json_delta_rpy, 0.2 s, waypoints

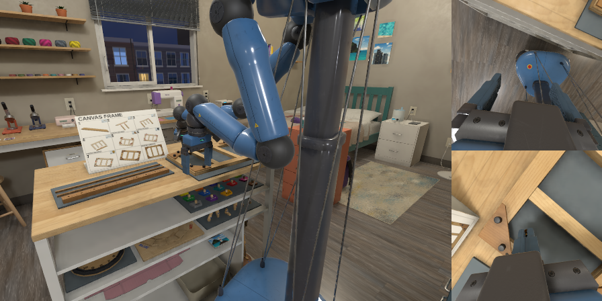R 619 -84 69, 19 -27 -94, -82 -57 0, 5. L 249 198 146, 7 -1 -100, -8 -100 1, 94. Base. Camera -332 766 472, 59 -75 -31, -79 -62 -1

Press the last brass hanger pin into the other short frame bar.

{"right": {"position": {"x": -24.3, "y": 10.7, "z": 43.9}, "rotation": {"roll": 12.3, "pitch": 8.8, "yaw": -4.2}, "grip": 0.00}, "left": {"position": {"x": 64.0, "y": -31.7, "z": 20.7}, "rotation": {"roll": -1.5, "pitch": -19.1, "yaw": -21.0}, "grip": 0.32}, "base": {"forward": -0.3, "left": -0.1, "turn_left": 0.0}}
